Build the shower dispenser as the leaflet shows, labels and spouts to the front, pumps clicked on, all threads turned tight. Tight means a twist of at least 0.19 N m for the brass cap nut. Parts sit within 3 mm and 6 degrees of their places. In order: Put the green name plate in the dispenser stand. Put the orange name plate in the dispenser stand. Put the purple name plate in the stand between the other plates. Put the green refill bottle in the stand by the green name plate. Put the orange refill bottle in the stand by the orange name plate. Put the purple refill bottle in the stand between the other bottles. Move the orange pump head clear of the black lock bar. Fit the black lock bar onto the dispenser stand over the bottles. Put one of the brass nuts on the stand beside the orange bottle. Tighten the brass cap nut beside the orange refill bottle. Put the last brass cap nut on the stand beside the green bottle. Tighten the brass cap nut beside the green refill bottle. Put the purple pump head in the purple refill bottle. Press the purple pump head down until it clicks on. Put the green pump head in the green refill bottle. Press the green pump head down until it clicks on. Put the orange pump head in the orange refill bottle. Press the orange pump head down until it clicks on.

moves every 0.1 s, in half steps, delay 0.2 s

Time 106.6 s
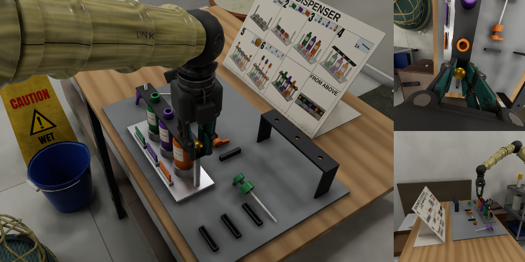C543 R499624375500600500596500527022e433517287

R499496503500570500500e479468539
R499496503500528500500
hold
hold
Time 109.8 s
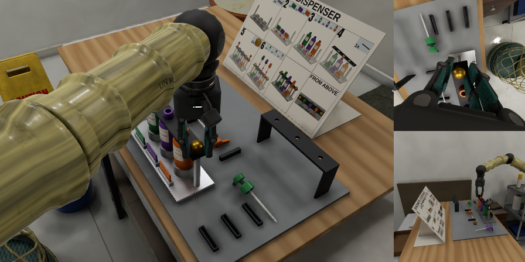C543 R499624375499600500401500484034e446548268

R500500500500408500477
R500500500500448500500
R498500501500484500500
hold
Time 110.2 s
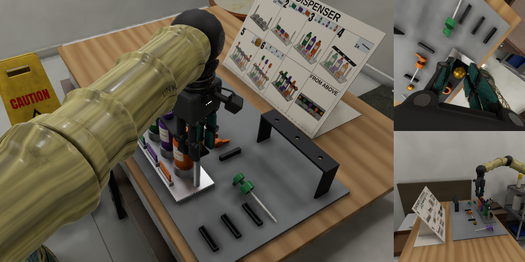C543 R499624375499600500440500420030e448553266

R498498501500512500500
R499498503500550500500e499492503
R499498503500586500500
R498498501500600500500e494478506
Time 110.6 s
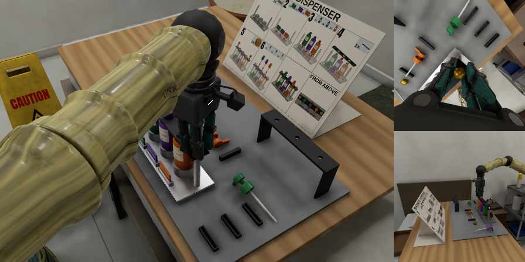C543 R499624375499600500443500418023e447553266

R498498501500600500500
R498498501500602500500e492476509
R498498501500600500500
R498498501500600500500e491474511
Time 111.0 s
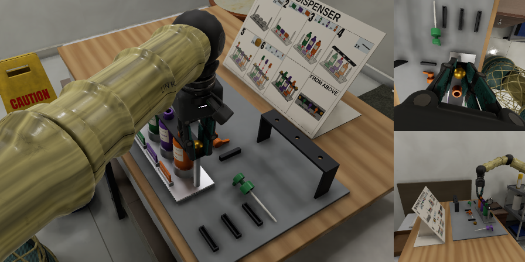C543 R499624375499600500404500473023e446549268

R498498501500602500500
R498498501500600500500e490472514
R498498501500600500500
R499498503500602500500e490470516
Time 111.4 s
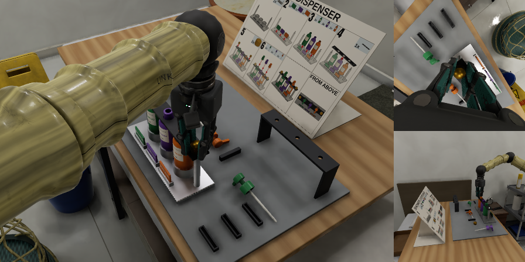C543 R499624375500600501412499547022e444543270

R499498503500600500500
R499498503500602500500e487466519
R498498501500602500500
R499498503500602500500e486466521
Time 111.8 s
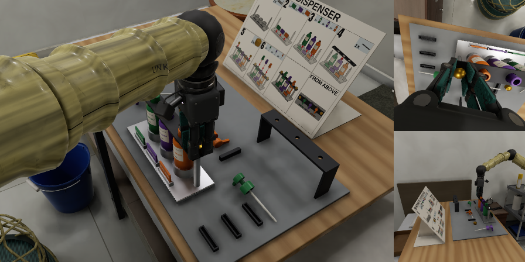C543 R499624375500600500468500595022e441536273

R499498503500604500500
R499498503500604500500e483462527
R499498503500606500500
R499498503500606500500e479458532
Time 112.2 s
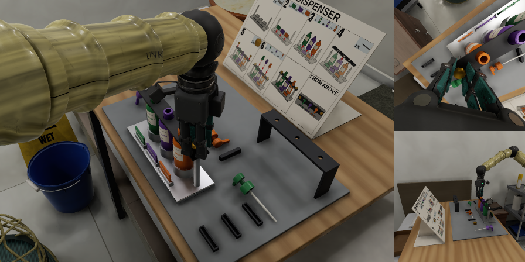C543 R499625375500600500540500592023e438528278

R499498503500590500500
R499498503500554500500
hold
hold
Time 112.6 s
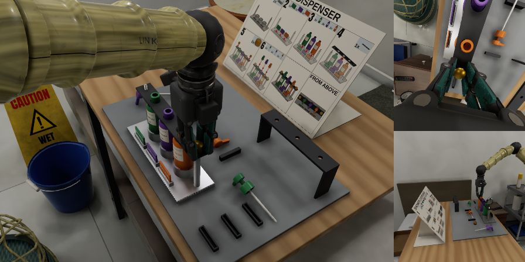C543 R499625375499600500591500542023e434520284

R498498501500502500510
hold
R499498503500502500500
hold
